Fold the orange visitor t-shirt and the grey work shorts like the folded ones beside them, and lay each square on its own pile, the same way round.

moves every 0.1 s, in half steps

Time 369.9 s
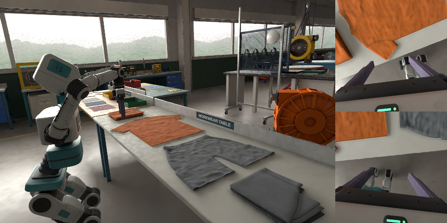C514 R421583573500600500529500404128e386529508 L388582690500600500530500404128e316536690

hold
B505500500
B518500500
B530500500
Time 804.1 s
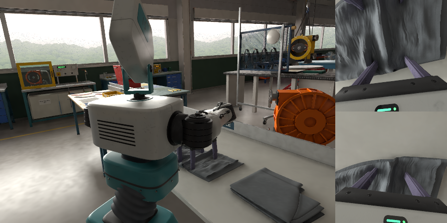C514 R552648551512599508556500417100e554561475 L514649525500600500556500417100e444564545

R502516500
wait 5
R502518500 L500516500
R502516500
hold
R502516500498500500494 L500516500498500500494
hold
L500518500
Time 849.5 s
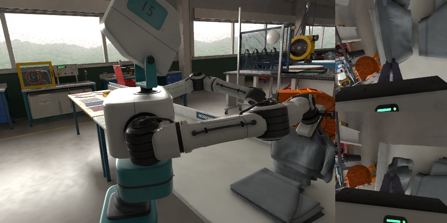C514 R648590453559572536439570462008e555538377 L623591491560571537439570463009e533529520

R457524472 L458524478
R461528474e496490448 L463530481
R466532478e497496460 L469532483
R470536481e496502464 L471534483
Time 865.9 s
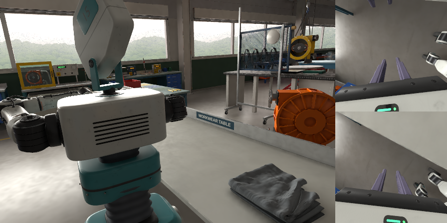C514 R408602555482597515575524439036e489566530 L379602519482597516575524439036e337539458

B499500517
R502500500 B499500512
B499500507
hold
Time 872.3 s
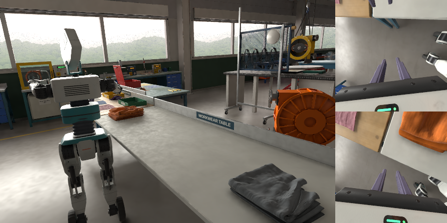C514 R297602789483597517569524432036e375566757 L265602756483597517569524432036e217539699

L500500500 B500500497
B501500495
B501500493
B502500491
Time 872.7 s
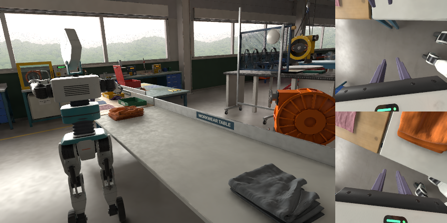C514 R300602790484597517568524430036e376566756 L267602758483597518568524430036e217539701

B502500490
B502500489
B502500488
B503500487
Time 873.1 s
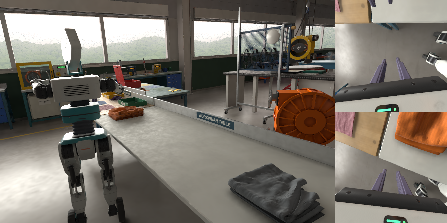C514 R304602792484597518565524428036e379566755 L270602761484597518565524428036e219539705

B503500486
R500500500 B503500485
B503500484
B503500484
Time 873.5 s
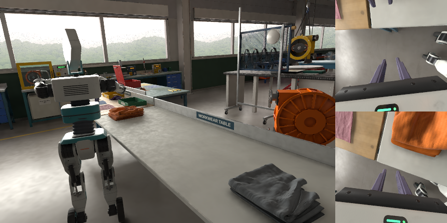C514 R311602794485597519562524425036e384566754 L275602764485597519562524425036e221539711

B503500483
B503500483
B503500483
B503500483
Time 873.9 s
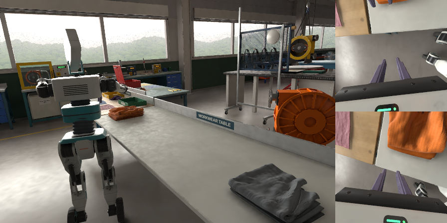C514 R318602796486597519558524422036e389566752 L281602768486597520558524422036e224539718

B504500482
B504500482
B503500483
B503500484
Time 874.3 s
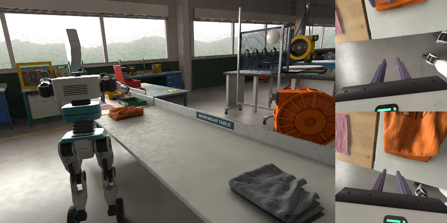C514 R325602797487597520553524419036e394566750 L287602772487597520553524419036e227539725

B503500484
B503500485
B503500486
B502500487
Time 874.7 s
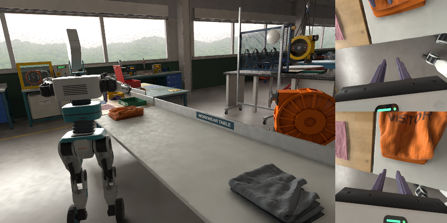C514 R331602798488597521550524417036e398566748 L292602775488597521550524417036e231539730

B502500487
B502500488
B502500490
B502500492
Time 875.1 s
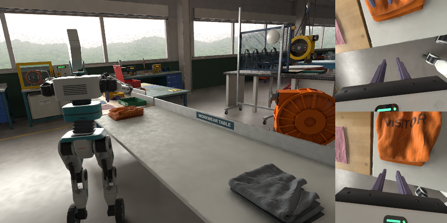C514 R336602799489597521547524415036e401566746 L296602776489597521547524415036e233539735

B502500493
B501500494
B501500495
B500500497
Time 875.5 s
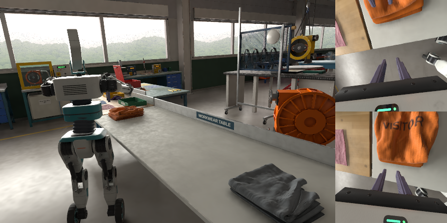C514 R339602799489597521545524414036e403566745 L298602777489597522545524414036e235539737

hold
hold
hold
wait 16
B498500500
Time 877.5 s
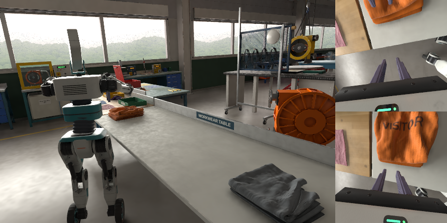C514 R339602799489597521545524414036e403566745 L298602777489597522545524414036e235539737

B489500500
B477500500
B470500500
B474500500
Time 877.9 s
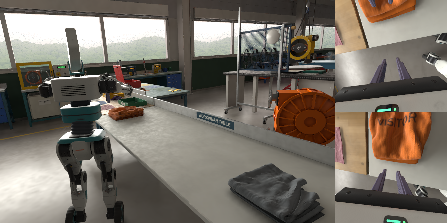C514 R339602789489597521545524414036e403566737 L299602767489597522545524414036e235539729

B487500498
B498500490
B503500477
B502500462
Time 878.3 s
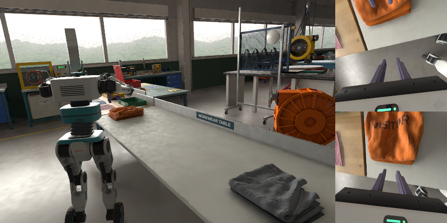C514 R346602787491597522541524412036e406566731 L304602767490597522541524412036e238539728

R503498497 L504498499 B500500449
R504498499 B500500439
B500500432
B500500430
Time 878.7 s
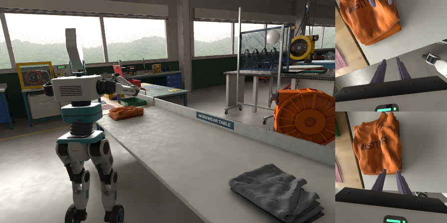C514 R373602780495597523524524406036e421566715 L329602769494597523524524406036e255539743

R500500498 L500500498 B500500431
B500500436
B499500444
B499500455
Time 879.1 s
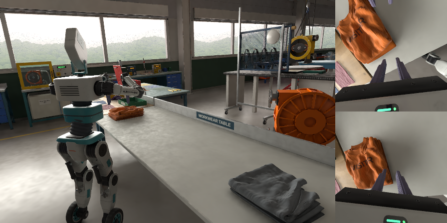C514 R398602768499597524506524403036e433566695 L352602765499597524506524403036e275539754

R498500501 B500500469
L498500501 B501500484
R495500503 B505500496
L498500501 B516500501
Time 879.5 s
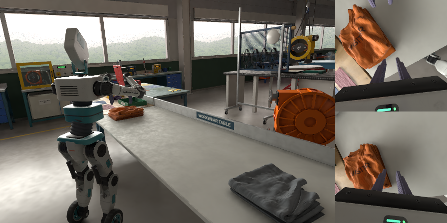C514 R403602766500597524502524403036e435566689 L357602765500597525502525403036e282539758

B527500501
B528500500
R503504503 B518500500
hold
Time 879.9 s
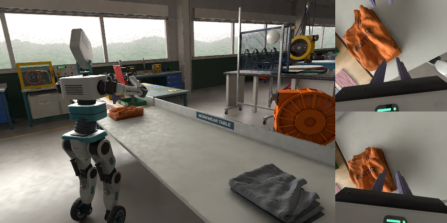C514 R407603776500597523502523403036e439566699 L361603775500597524502524403036e286539767

hold
L499498498
hold
hold
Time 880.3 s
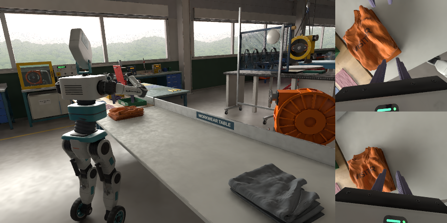C514 R406602775500597524502524403036e439566698 L360602774500597524502524403036e286539767

hold
R495500497500502500500 L498500501500502500500
R487500495500504502503e504488501 L492500506500504502503
R475500492498508501500e503482503 L487500511498508501500
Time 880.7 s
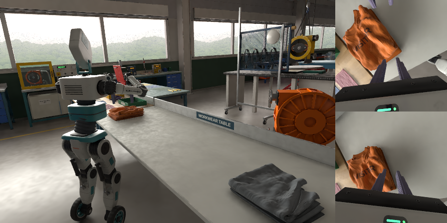C514 R404602774500597523499523403036e439565698 L359602775500597524499524403038e285539767

R466498488498512501506e498482508 L482500516498512501506
R455500483497516503500e493484511 L476500523497516503500
R449500482495520505504e488480516 L473500529495520505504
R441500482494524507500e483482519 L469500534495524505500
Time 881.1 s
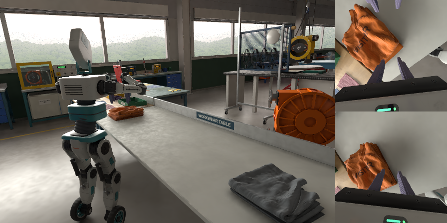C514 R394602771501598520486520403046e438561701 L354602780500598521486521403046e279540767

R436500483494526507505e481480520 L467502537494528507505
R438500485494528507500e476480523 L466500539494528507500
R443500489492530506504e474474525 L468500540492528506504
R447502492492530506500e472484522 L471500538492528506500
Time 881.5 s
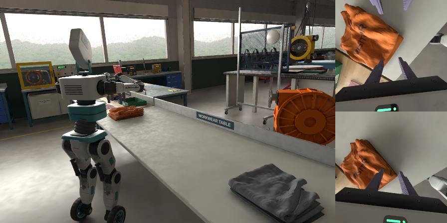C514 R381602768500599516464515408055e433556706 L347602789499599515464514408055e273540767

R450502494494528507505e471496520 L471502538494528507505
R457502498494528507500 L472502539494530507500
R462502503494528507504 L475502537494530507504
R465502508494528509500 L475502535494528507500
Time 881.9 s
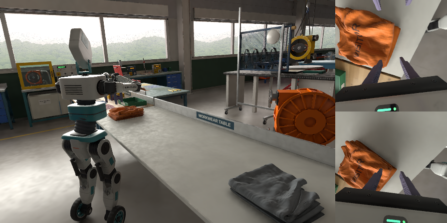C514 R372603768498599511444508417064e426556710 L341603797497599511444507417064e271540767

R469502511494528509504 L477502536495528505505
R473502512494528507500 L479502536495528505500
R478504515495528505504 L479502536494528507503
R483506521495526505500 L484506535497526505500
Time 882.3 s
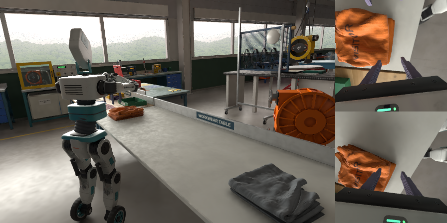C514 R366603771495600507428501431072e420556713 L336603805495600507428501431072e272541767

R488510526497522503503 L489512537499524504504
R493520529500520502500 L502522544500520502500
R499532533500518500503 L517530549500518500500
R502538533500514500500 L527536550502516500500
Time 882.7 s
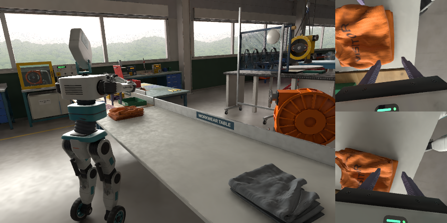C514 R365609777495600506418499443078e414557715 L337608815495600506418500442076e278543767

R505536532502512500500 L528536546502512500504
R506530528502510500500 L524532538502510500500
R507524522502508499500 L520524529502508499500
R505516515502506499500 L514516520502506499500
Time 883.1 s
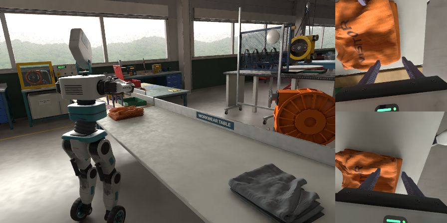C514 R366615783496600507414500448078e410558716 L342615822495600507414500448080e289547767

R504510509 L509508512
R501504504 L504504507
R500502502500500500500 L501502502500500500500
hold
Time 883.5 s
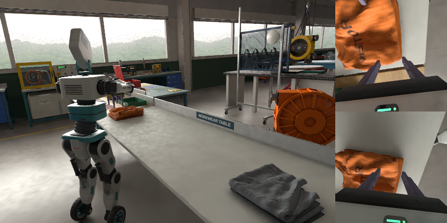C514 R366616784496600507414500449078e410559716 L343616824495600507414500449080e292547766

hold
R502506500 L502508500
R503516503 L502518500
R505532503498498500500 L504532501498498500500
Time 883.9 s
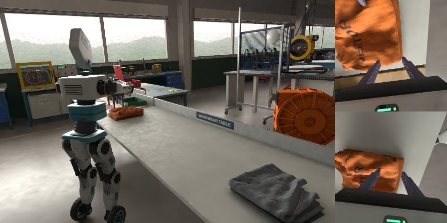C514 R367618784496600507414500449078e410559716 L343618824496600507414500449080e293548766

R507542504498496500500 L504540501
R507544506498496500500 L506544501499496498500
R507544506 L506546501
R507544506498498500500 L506546501498498500500
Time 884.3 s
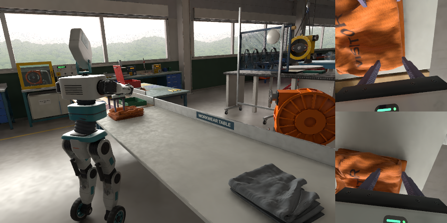C514 R368628785496600506415500447078e408563716 L344628824496600506415500447080e296553765

R509544504499498498500 L506544501498498500500
R507534504499498498500 L506534499
R503522503500498500500 L502522500500498498500
R501510502500498500500 L502510500
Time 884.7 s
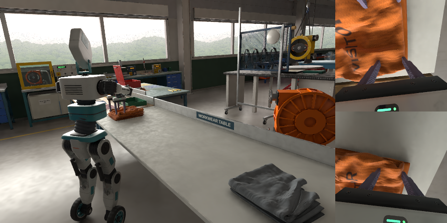C514 R370635786497600504416500446078e405566716 L345635824497600505416500446080e299557763

R502504500
L500502500
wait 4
R500502500 L500504500
R500506500 L500510500
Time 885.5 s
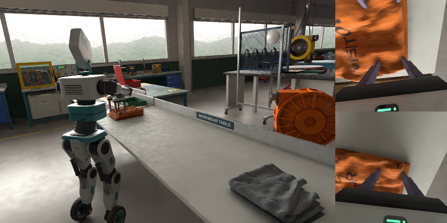C514 R370635786497600504416500446078e405566716 L345635824497600505416501446080e299558763

R500510500 L500514500
R500510502 L500516502
R500510502 L500516502
L498516501
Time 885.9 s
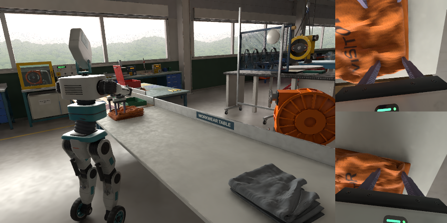C514 R369636786497600505416500446078e405566716 L345637824498600505416501446079e300559763

R502508500
R501510502 L498516500
R501510502
R500510500
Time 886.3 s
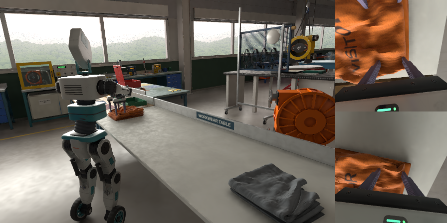C514 R369637786497600505416500446078e404566716 L346637824498600506416502446079e300559763

R500512500 L496516501
hold
L496518499
R501512502
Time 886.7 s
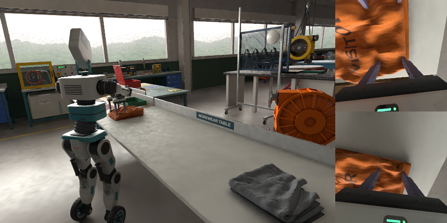C514 R369637786497600505416500446078e404567716 L346637824499600506416502446079e300559763

hold
hold
R500512500498500501495 L496518499497500503494
hold
hold
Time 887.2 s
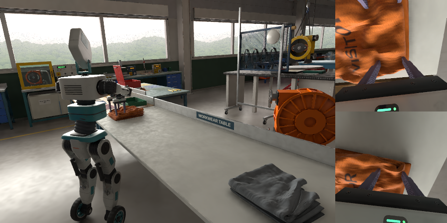C514 R369637786498600505416501446078e404567716 L346637824499600506416502446078e299559763

hold
L494520499
R500512500
R500512500498500501493 L494518499497500505494
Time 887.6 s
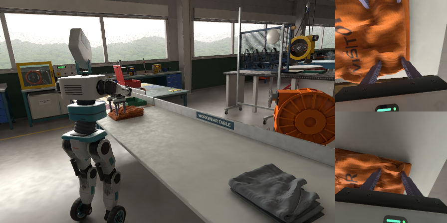C514 R370638786498600505416501446068e404567716 L346637825500600506416503446068e300559763

hold
R496512499 L491518496
hold
R496514499497498503493 L491520496497498505493
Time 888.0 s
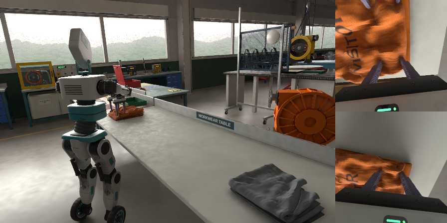C514 R370638787498600505416501446062e404567716 L347637825499600506416503446062e300559763

hold
R497512497
hold
R496514499500500502493 L489520495495500505493
hold
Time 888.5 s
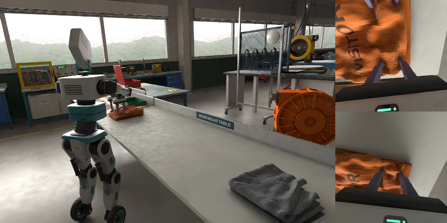C514 R370638787498600506416502446056e404567716 L347637825500600506416503446057e301559763

R497512497497500503500
hold
R496514499497500503492 L487520493496500507492
hold
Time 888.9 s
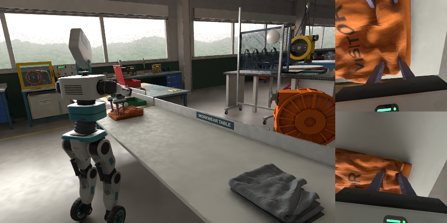C514 R370638787498600506416501446050e404567716 L347637825500600507416503446051e301559763

hold
hold
R497512497498500501493 L487520495495500505492
hold
